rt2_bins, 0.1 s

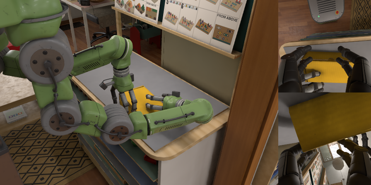R 516 -134 89, 8 94 -34, -93 20 31, 69, tips 18 -42 147, 18 42 146, -18 43 147, -18 -42 147. L 378 -85 106, 0 0 -100, 20 98 0, 70, tips 18 43 147, 18 -43 146, -18 -43 147, -18 42 146. Base. Camera -107 -735 718, 54 62 -56, 74 -67 -2

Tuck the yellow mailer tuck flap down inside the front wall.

0 127 128 127 126 121 129 120 128 128 128 128 128 128 128 128 128 128 128 128 125 129 132 128 128 128 114 128 128 128 128 128 128 128 128 128 128 128 128 128 128 128
